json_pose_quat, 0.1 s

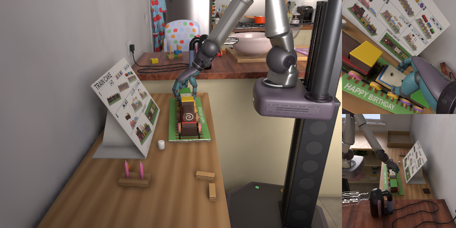R 447 50 94, -1 -1 -100, 96 27 -1, 48, tips 15 13 125, 23 76 125, 6 76 126, -10 41 60, -21 40 54. Base. Camera 203 1124 494, 26 -88 -40, -96 -27 -4
{"arm": {"position": [0.447, 0.050, 0.094], "rotation": [0.001, 0.605, 0.796, -0.008], "gripper": 0.048, "thumb": [0.015, 0.013, 0.125], "index": [0.023, 0.076, 0.125], "middle": [0.006, 0.076, 0.126], "ring": [-0.010, 0.041, 0.060], "little": [-0.021, 0.040, 0.054]}, "base": [0.000, 0.000, 0.000]}

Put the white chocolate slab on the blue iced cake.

{"arm": {"position": [0.447, 0.051, 0.104], "gripper": 0.060, "thumb": [0.015, 0.007, 0.125], "index": [0.023, 0.084, 0.125], "middle": [0.006, 0.085, 0.126], "little": [-0.021, 0.040, 0.055]}}
